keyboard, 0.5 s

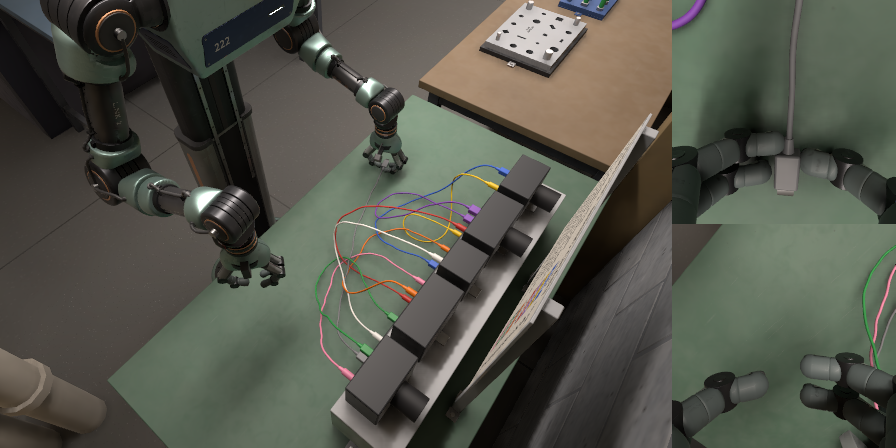R -177 783 402, 0 100 0, 98 0 19, 21, tips 0 -19 130, 12 19 130, -12 18 131. L 130 955 866, 6 100 0, -92 5 40, 13, tips 0 19 129, 12 -8 131, -12 -16 131. Base. Camera 954, -1 82 57, 100 2 0

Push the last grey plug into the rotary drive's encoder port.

R> x1 L> x13 thumb 0 -17 -9 index 0 11 -8 middle 0 14 -7
